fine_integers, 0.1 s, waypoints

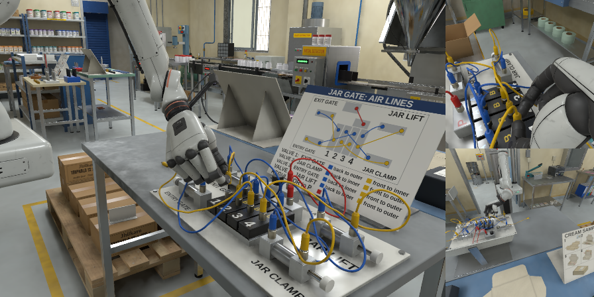R 495 -298 84, 42 -41 -81, -71 -70 -1, 0, tips 25 52 155, 26 80 157, 9 64 88, -14 61 79, -32 59 72. Base. Camera -2 -849 390, 63 72 -29, 76 -65 2
49517,-29779,8423,25696,-10744,8490,0,2466,5222,15458,2614,8010,15692,897,6392,8831,-1437,6108,7891,-3153,5942,7169,0,0,0

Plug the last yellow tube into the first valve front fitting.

49505,-29809,8101,25705,-10746,8489,0,2677,6254,14952,2770,7020,15199,896,6437,8747,-1463,6118,7874,-3090,5935,7184,-1,-18,-6
